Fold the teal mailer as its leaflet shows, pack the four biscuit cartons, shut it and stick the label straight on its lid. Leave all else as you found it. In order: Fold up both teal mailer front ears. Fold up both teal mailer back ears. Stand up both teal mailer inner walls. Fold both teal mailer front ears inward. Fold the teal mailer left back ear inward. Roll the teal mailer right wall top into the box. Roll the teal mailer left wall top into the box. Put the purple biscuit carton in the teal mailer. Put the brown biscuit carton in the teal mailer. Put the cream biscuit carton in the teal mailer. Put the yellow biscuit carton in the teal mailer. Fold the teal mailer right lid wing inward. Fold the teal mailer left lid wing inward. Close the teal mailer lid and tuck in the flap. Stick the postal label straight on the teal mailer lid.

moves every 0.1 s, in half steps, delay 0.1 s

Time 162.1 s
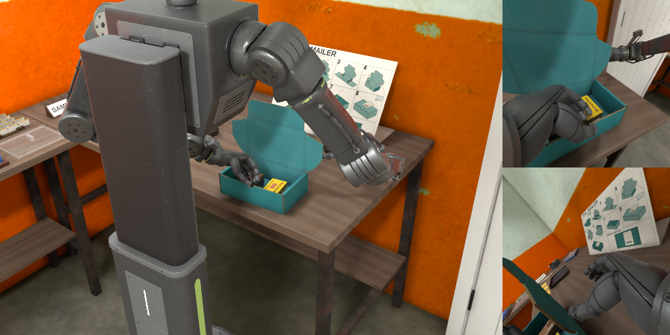C531 R546692585403517519519500598057t512505605i517574605m503574605r489575602l477576591e554650498 L494704564551572453432500426014t513472603i518446605m503446605r490445602l477444592e383653565

L498528498t501490497i500506498m500504499
Lt500500501i500502500m500501500
Lt501491497i500506498m500503499
Lt499505502i500498501m500500501
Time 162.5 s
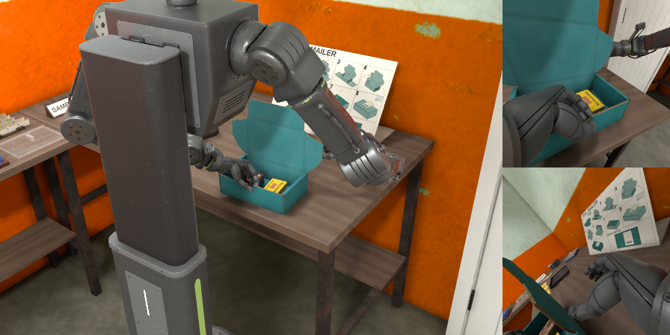C531 R546692585403517519519500598057t512505605i517574605m503574605r489575602l477576591e554650498 L494708564551572453432500426009t513470603i518449605m503447605r490447602l477445592e384654564

L500500500t500498500i500501500m500501500r500505500l500505500
Lt501489496i500505498m500503499
Lt503476489i499513495m500508497r500505500l500505500
Lt503476487i499513495m500508497
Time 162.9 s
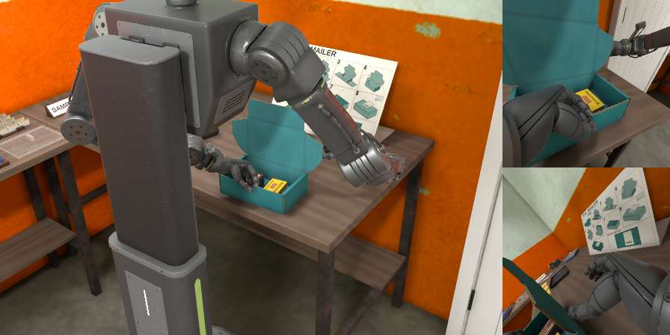C531 R546692585403517519519500598057t512505605i517574605m503574605r489575602l477576591e554650498 L494709564551572453432500426001t514465602i518452604m504450604r490451602l477450592e384654564

Lt502480489i499514495r500502500
Li500515494r500502500l500501500
Lt502480489i500516493m501506498l499502500
Lr500505498
Lt502479489m500507498l500502500
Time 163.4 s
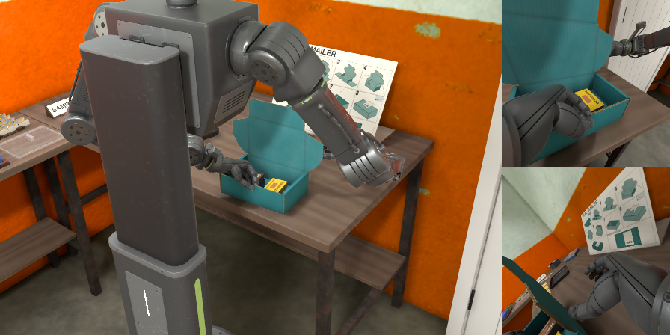C531 R546692585403517519519500598057t512505605i517574605m503574605r489575602l477576591e554650498 L494708564551572453432500426000t514463601i515452604m504453604r490453603l477453592e384654564

hold
R493498491 L496504498
R480498476500496500500 L496510498t502477488i503516493l500501500
R467498462500492500500 L496514498
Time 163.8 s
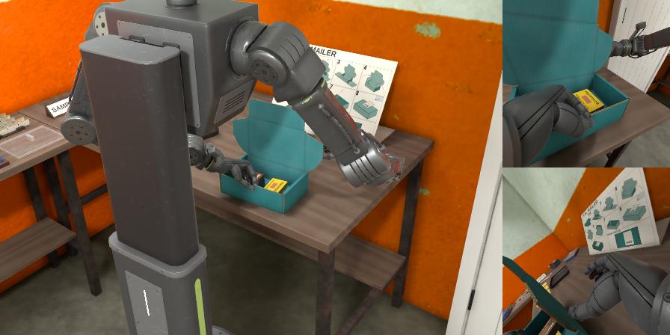C531 R545692584403517518519500598057t512505605i517574605m503574605r489575602l477576591e554650496 L494709564551572453432500426000t514463602i514453604m503453604r489455602l477454592e384654564

R455498453500488500500e503498456
R447498452500482500500
R439494458500478500500
R434490473500476500500t500501500i500499500m500499500r500499500l500499501
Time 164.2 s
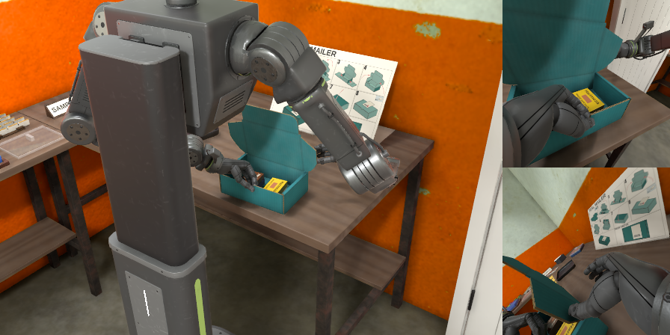C531 R538692577402517510510500599055t513506605i517574605m503574605r489575602l477576591e555650490 L494709564552572453432501427000t514464603i514454604m503454604r489455602l477455592e385654564

R432484493500480500500t500499500 Lt501476486r501502500
R439482510t501502500i500496500m500496500r500496500l500496501
R457484519500502500500t502507500m500498500
R471492516500514500500t502517499i500492500m500496500r500495500l500495500
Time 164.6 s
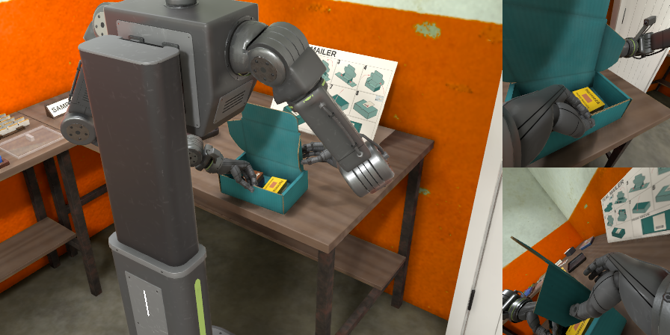C531 R528689576402517502502500600051t511508604i517571605m503571605r490571602l477572592e554650489 L494709564552572453432501427000t514464603i514454603m503454604r490455602l477455592e385654564

R483496513500522500500t504527495i500487499m500493499
R487498507500524500500t503520496i500490499r500495500l500496500
R492496505500524500500t502494501i500499500m500496500
R492498503500522500500t501492502m500497501r500496500l500497500
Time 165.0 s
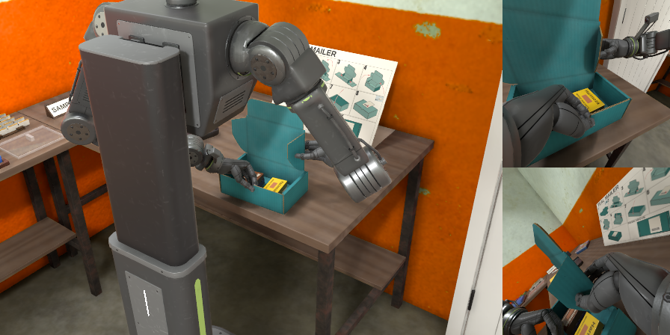C531 R526689578403518514514500599029t512523603i517563605m503565605r490566602l477568592e551652484 L494709564552572453432501426000t514464602i514454604m503454604r490455602l477455592e385654564

R492498503502522500500t501500500i500499500m500500501r500493500l500494500
R494500504502520500500t502508499i500496500
R494500504500520500500m500500499l500496500
R494500504500520500500t502506499m500499499l500498500
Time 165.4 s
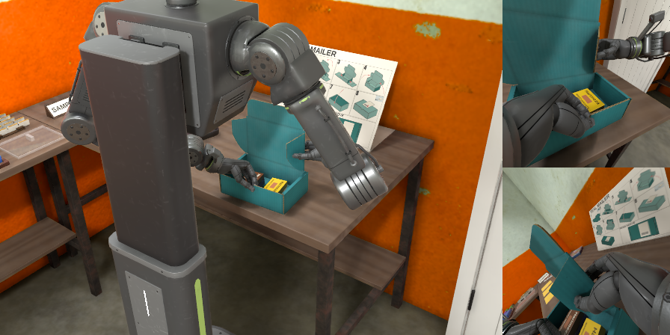C531 R526689579405517525525500597028t512522604i517561605m503564605r490560602l477562592e549653480 L494709564552572453432501426000t514463602i514454604m503454604r490455602l477455592e385654564

R494500506500520500500t501505499i500497499m500498499r500498500l500498500e488504477 Lt500476487i502516493r500502499
R494498506500520500500i500497499
R496498506500520500500l500498500 Lt499476486i501515493
R496498506500520500500 Li497512495
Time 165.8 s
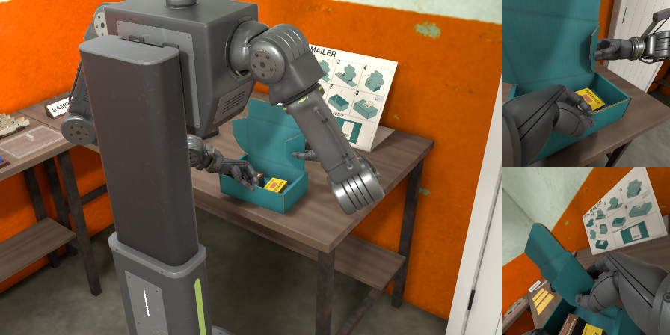C531 R525689580408518535536500593024t511524603i517559604m503563604r490558602l477560592e547653477 L494709564551572453432500426000t515464603i521454604m503454604r490455602l477455592e385654564

R498500506500520500500t502503500
R498500506500518500500
R498500506500516500500t502503500 Lt498477487i497514494m501506497
R499498508500514500500i500498500m500499500r500499500l500499500
